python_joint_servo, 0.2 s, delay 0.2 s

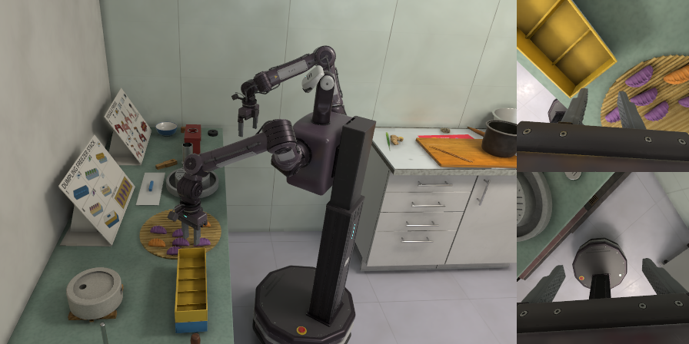R joints 162 7 -143 108 -31 58 -172, 438 -61 244, 0 0 -100, 0 -100 0, 110. L joints 23 137 -55 108 -54 33 -7, 226 604 124, 0 0 -100, 100 -8 0, 42. Torso joints 646. Base. Camera -536 1470 1055, 44 -75 -50, -84 -54 6
right.servo_j([2.826, 0.117, -2.489, 1.877, -0.547, 1.008, -3.010])
right.gripper.move(0.110)
left.servo_j([0.397, 2.398, -0.957, 1.890, -0.947, 0.583, -0.121])
left.gripper.move(0.042)
torso.move(0.646)
base.move(0.000, 0.000, 0.000)

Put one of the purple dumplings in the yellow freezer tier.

right.servo_j([2.827, 0.118, -2.488, 1.879, -0.547, 1.007, -3.009])
left.servo_j([0.127, 2.299, -0.603, 1.921, -0.910, 0.539, -0.412])
